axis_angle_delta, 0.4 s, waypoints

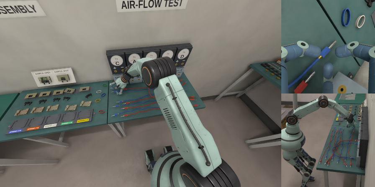R 581 327 49, 6 61 -79, 90 31 31, 28, tips 0 -22 132, 19 11 132, -19 11 132. Base. Head -10 54. Camera 46 197 693, 58 -10 -81, -17 -98 0

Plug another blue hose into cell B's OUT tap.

position: 0.2 0.2 -0.3; rotation: 0.58 0.34 0.74 0.3; gripper: 2.8; thumb: 0.0 0.0 0.1; index: 0.0 0.0 0.0; middle: 0.0 0.0 0.0
base: 0.0 0.0 0.0
head: -0.1 -0.1
